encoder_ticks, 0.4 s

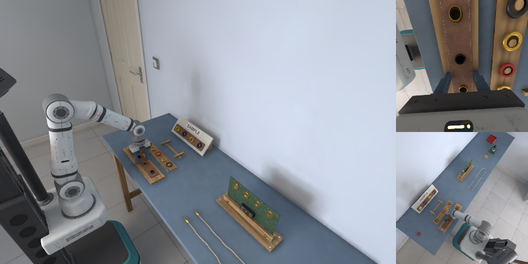R joints 1 5 126 0 49 89, 438 -4 27, 1 0 -100, 100 0 1, 53. Torso joints 318. Base. Camera 80 -942 883, 53 64 -56, 78 -63 2
2054,2104,3480,2047,2604,3066,53,318,0,0,2048

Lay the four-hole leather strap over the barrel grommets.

2054,2105,3483,2047,2600,3066,68,318,0,0,2048
